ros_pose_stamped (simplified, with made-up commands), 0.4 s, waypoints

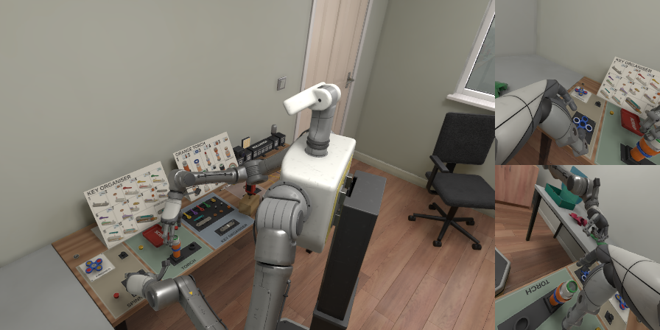R 563 59 146, -3 4 -100, -20 98 4, 101, tips 9 -9 133, 25 110 136, 7 106 135, -11 43 71. L 527 284 151, 32 -69 -65, -91 -42 0, 24, tips 15 -23 122, 17 -79 124, 7 -47 80, -11 -43 71. Base. Camera -113 878 1152, 34 -77 -53, -90 -43 5
right_pose: {position: {x: 0.5628, y: 0.0586, z: 0.1461}, orientation: {x: 0.103, y: -0.994, z: -0.021, w: 0.013}}
right_gripper: {position: 0.1009}
right_thumb: {thumb_x: 0.0089, thumb_y: -0.0091, thumb_z: 0.1333}
right_index: {index_x: 0.0248, index_y: 0.1097, index_z: 0.1357}
right_middle: {middle_x: 0.0068, middle_y: 0.1063, middle_z: 0.1353}
right_ring: {ring_x: -0.0107, ring_y: 0.0435, ring_z: 0.0712}
left_pose: {position: {x: 0.5269, y: 0.2839, z: 0.1509}, orientation: {x: 0.765, y: -0.489, z: 0.354, w: 0.226}}
left_gripper: {position: 0.0241}
left_thumb: {thumb_x: 0.0151, thumb_y: -0.0227, thumb_z: 0.1220}
left_index: {index_x: 0.0169, index_y: -0.0792, index_z: 0.1237}
left_middle: {middle_x: 0.0066, middle_y: -0.0469, middle_z: 0.0798}
left_ring: {ring_x: -0.0109, ring_y: -0.0432, ring_z: 0.0709}
base: {forward: 0.0000, left: 0.0000, turn_left: 0.000}

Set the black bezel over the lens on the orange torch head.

right_pose: {position: {x: 0.5634, y: 0.0545, z: 0.1471}, orientation: {x: 0.099, y: -0.995, z: -0.024, w: 0.022}}
right_gripper: {position: 0.0986}
right_thumb: {thumb_x: 0.0098, thumb_y: -0.0048, thumb_z: 0.1341}
right_index: {index_x: 0.0253, index_y: 0.1084, index_z: 0.1359}
right_middle: {middle_x: 0.0072, middle_y: 0.1074, middle_z: 0.1355}
right_ring: {ring_x: -0.0107, ring_y: 0.0436, ring_z: 0.0706}
left_pose: {position: {x: 0.5269, y: 0.2840, z: 0.1509}, orientation: {x: 0.765, y: -0.489, z: 0.353, w: 0.225}}
left_thumb: {thumb_x: 0.0150, thumb_y: -0.0220, thumb_z: 0.1220}
left_index: {index_x: 0.0168, index_y: -0.0794, index_z: 0.1237}
left_middle: {middle_x: 0.0066, middle_y: -0.0474, middle_z: 0.0794}
left_ring: {ring_x: -0.0109, ring_y: -0.0436, ring_z: 0.0701}
base: {forward: 0.0000, left: 0.0001, turn_left: 0.000}
